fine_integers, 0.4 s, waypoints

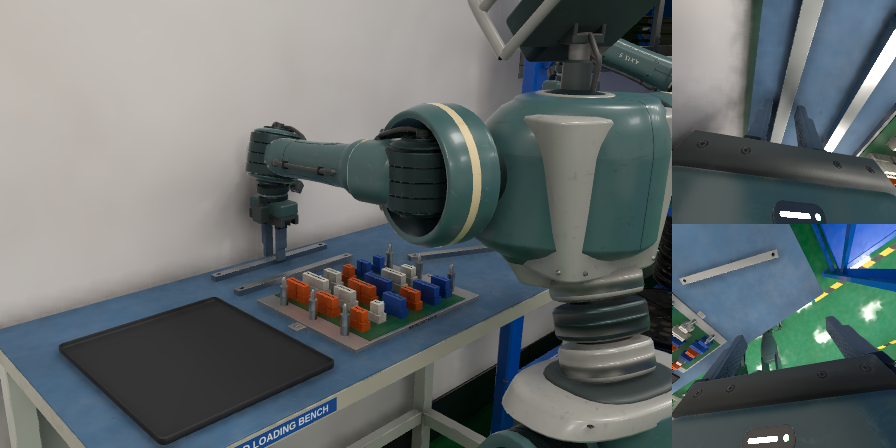R 363 -357 272, -1 0 -100, -12 -99 0, 110. L 626 196 23, 0 0 -100, -96 -28 0, 32. Base. Camera -597 690 483, 85 -45 -29, -46 -89 1
36263,-35683,27177,31330,-1965,-80,11000,62595,19635,2305,25092,-18863,59,3185,0,0,0

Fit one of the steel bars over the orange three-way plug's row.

36300,-35680,27180,31330,-1965,-82,11000,62595,19635,1705,25186,-18750,52,0,54,-8,-3
